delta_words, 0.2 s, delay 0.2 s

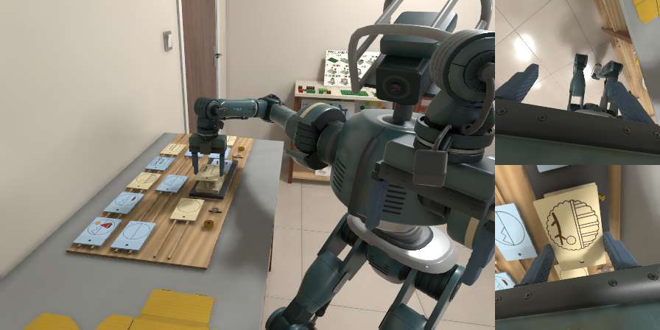R -114 476 938, 0 100 -1, 99 0 -11, 73. L 212 252 314, 0 100 0, -61 0 79, 110. Base. Camera 560, 1 43 90, 100 -2 0

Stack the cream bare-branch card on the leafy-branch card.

R right 2 down 3 away 2 close 10 L right 0 B500500500
